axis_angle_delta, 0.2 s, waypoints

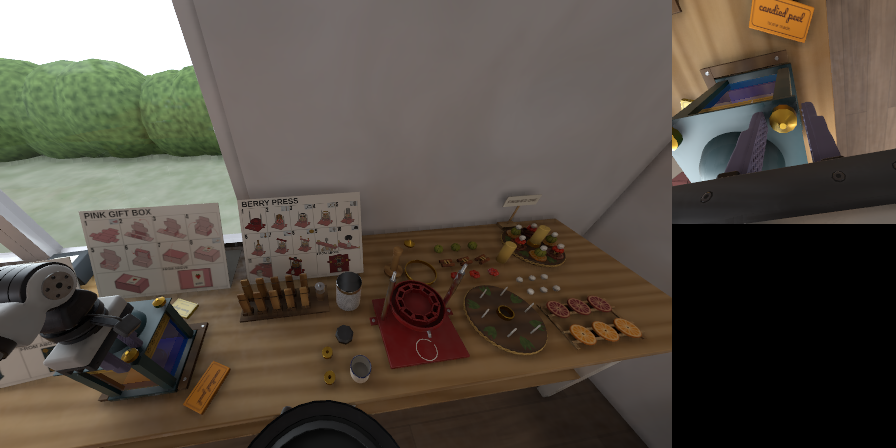R 487 377 194, 1 -1 -100, -100 -3 -1, 35. Base. Head -7 39. Camera 255 -10 676, 77 -9 -63, -12 -99 0

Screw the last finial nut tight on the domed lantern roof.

position: 0.0 0.0 0.0; rotation: 0.00 0.01 1.00 52.0
base: 0.0 -0.1 0.0
head: -0.1 0.0
